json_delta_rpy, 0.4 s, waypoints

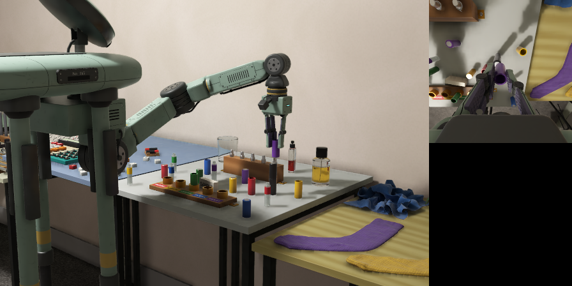R 659 -330 176, 1 -1 -100, -9 -100 0, 22. Base. Camera -848 -1199 512, 79 58 -19, 59 -80 0

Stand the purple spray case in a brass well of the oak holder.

{"arm": {"position": {"x": -85.8, "y": 45.7, "z": -23.6}, "rotation": {"roll": 0.3, "pitch": 0.5, "yaw": 0.0}, "grip": 0.01}, "base": {"forward": -0.2, "left": 0.1, "turn_left": 0.0}}
